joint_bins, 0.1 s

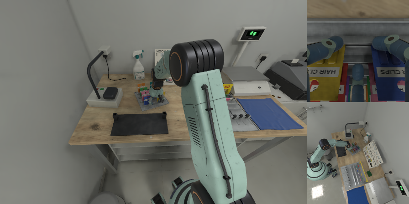R joints 16 28 94 5 37 -69, 543 -151 51, 20 -4 -98, 63 77 10, 45, tips 0 -31 147, 26 15 146, -26 15 146. Torso joints 256. Base. Camera 43 167 626, 60 -37 -71, -52 -85 0

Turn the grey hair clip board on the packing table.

128 131 127 128 126 128 82 128 128 128 128 128 128 128 128 128 128 128 128 128
